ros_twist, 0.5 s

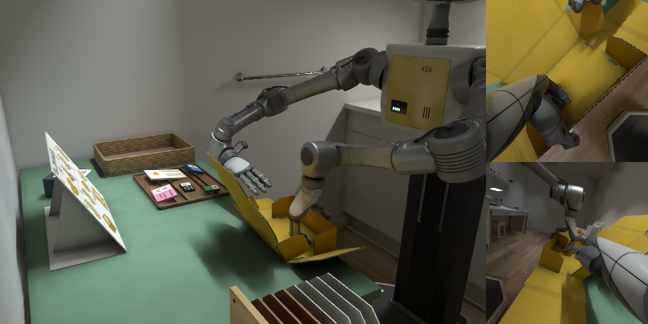R 564 -206 863, -29 41 -86, 18 91 37, 39, tips 31 105 101, 29 155 105, 4 166 110, -19 156 106. L 523 37 834, -49 13 -86, -83 21 51, 64, tips 11 -4 133, 24 -83 135, 7 -86 134, -12 -85 132. Base. Camera 1198 840 1396, -46 -83 -33, -88 48 0

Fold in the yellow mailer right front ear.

right_twist: {linear: {x: 0.002, y: -0.001, z: 0.001}, angular: {x: 0.01, y: 0.03, z: 0.00}}
right_gripper: {position: 0.039}
right_thumb: {thumb_x: 0.000, thumb_y: 0.000, thumb_z: 0.000}
right_index: {index_x: 0.000, index_y: 0.000, index_z: 0.000}
right_middle: {middle_x: 0.000, middle_y: 0.000, middle_z: 0.000}
right_ring: {ring_x: 0.000, ring_y: 0.000, ring_z: 0.000}
left_twist: {linear: {x: 0.000, y: 0.000, z: 0.000}, angular: {x: 0.00, y: 0.00, z: 0.00}}
left_gripper: {position: 0.066}
left_thumb: {thumb_x: 0.000, thumb_y: 0.000, thumb_z: 0.000}
left_index: {index_x: 0.000, index_y: 0.000, index_z: 0.000}
left_middle: {middle_x: 0.000, middle_y: 0.000, middle_z: 0.000}
left_ring: {ring_x: 0.000, ring_y: 0.000, ring_z: 0.000}
cmd_vel: {linear: {x: 0.000, y: 0.000}, angular: {z: 0.000}}
